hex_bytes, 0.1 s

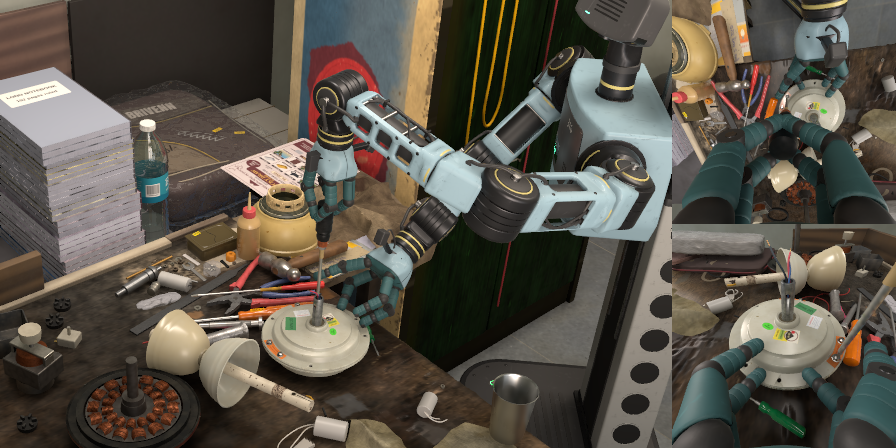R 105 1099 1447, -64 49 -59, -67 0 74, 97, tips 19 -28 131, 19 85 120, -19 28 131, -19 -28 131. L 48 928 1485, -4 100 3, 57 5 -82, 0, tips 19 3 129, 19 -6 131, -19 -4 131, -19 5 130. Camera 1172, 4 54 84, 100 -7 0

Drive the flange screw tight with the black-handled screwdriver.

8008008008008008001FB8008008008008008008008008008008008008067FF7E6800800800FFF800800800800800800800800800800800800
